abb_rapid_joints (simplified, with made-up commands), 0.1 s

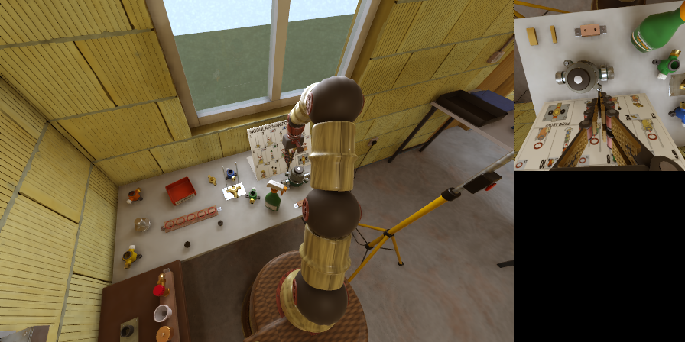R joints 24 36 4 96 0 44 -20, 607 -256 162, 0 0 -100, 7 100 0, 4. Torso joints 257. Base. Camera 49 160 941, 57 -23 -79, -38 -93 0
MoveAbsJ [24.0,36.3,4.0,95.8,0.0,43.6,-20.0], v10, fine, tool0;
g_MoveTo 3.6;
Set_torso [256.5];
Set_base [0.0,0.0,0.0];

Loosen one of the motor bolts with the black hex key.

MoveAbsJ [24.0,36.4,4.1,95.7,0.0,43.5,-23.3], v10, fine, tool0;
g_MoveTo 0.0;
Set_base [0.0,0.1,0.0];
